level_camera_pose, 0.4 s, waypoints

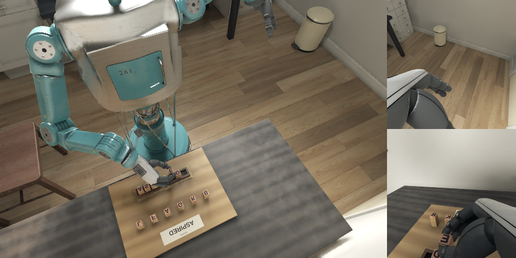R -87 768 281, 64 71 29, 38 3 -92, 15, tips 15 32 124, 24 61 125, 7 62 125. L 258 481 667, 42 75 -52, -34 -40 -85, 96, tips 15 12 123, 21 -106 124, 4 -106 125. Base. Camera 1675, 0 86 51, 100 0 0
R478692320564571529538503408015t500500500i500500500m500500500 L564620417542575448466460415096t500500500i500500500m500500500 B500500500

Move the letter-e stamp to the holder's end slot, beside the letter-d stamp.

R487691325561577519539492408000t502517494i498491497m499492496 B500499500
